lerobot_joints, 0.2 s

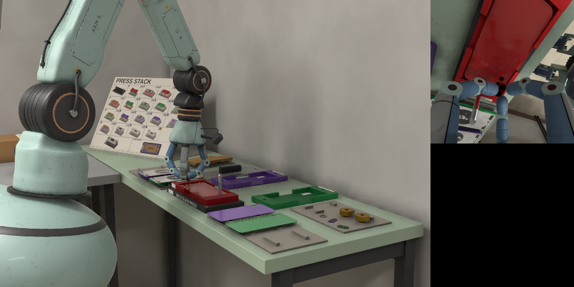R joints 7 12 130 6 34 -168, 305 -33 46, -10 5 -99, -91 40 11, 15, tips 0 -15 132, 14 8 132, -13 7 132. Torso joints 206. Base. Camera -693 -953 374, 76 62 -17, 63 -78 -2
{"j1.pos": 7.2, "j2.pos": 11.7, "j3.pos": 130.2, "j4.pos": 5.5, "j5.pos": 34.2, "j6.pos": -168.0, "grip.pos": 10, "thumb_x.pos": 0.0, "thumb_y.pos": -15.4, "thumb_z.pos": 132.3, "index_x.pos": 13.6, "index_y.pos": 7.7, "index_z.pos": 132.4, "middle_x.pos": -12.9, "middle_y.pos": 7.3, "middle_z.pos": 132.4, "t1.pos": 205.8, "forward.pos": 0.0, "left.pos": 0.0, "turn_left.pos": 0.0}

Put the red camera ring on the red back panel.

{"j1.pos": 7.5, "j2.pos": 13.2, "j3.pos": 130.5, "j4.pos": 5.9, "j5.pos": 32.4, "j6.pos": -168.6, "grip.pos": 0, "thumb_x.pos": 0.0, "thumb_y.pos": -10.1, "thumb_z.pos": 128.5, "index_x.pos": 5.3, "index_y.pos": 2.9, "index_z.pos": 126.7, "middle_x.pos": -4.8, "middle_y.pos": 1.5, "middle_z.pos": 126.4, "t1.pos": 205.8, "forward.pos": -0.1, "left.pos": 0.0, "turn_left.pos": 0.0}
